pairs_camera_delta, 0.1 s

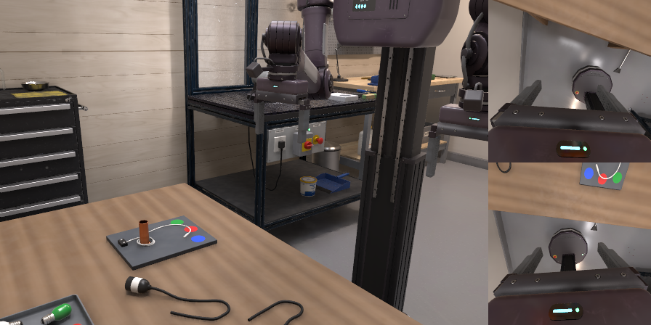R 81 -68 932, -1 96 30, -74 -21 64, 110. L 387 26 710, -1 95 30, -74 -21 64, 110. Base. Camera 450, 1 -96 -29

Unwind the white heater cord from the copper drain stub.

R: position x=+0 y=+0 z=-1 rotation rx=+0.1 ry=+0.0 rz=+0.0 | L: position x=+0 y=+1 z=-1 rotation rx=+0.1 ry=+0.0 rz=+0.0 | base forward=+43 left=+13 turn_left=+0.0
